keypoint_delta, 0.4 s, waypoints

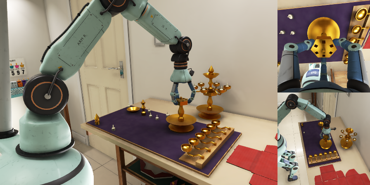R 183 268 846, 1 100 0, 22 0 -98, 55, tips 0 -35 146, 31 18 146, -32 18 146. Base. Camera 418, -1 25 97, 100 6 0

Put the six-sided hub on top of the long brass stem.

R499501500500500506501500496t500496500i503502500m497501500 B500500500
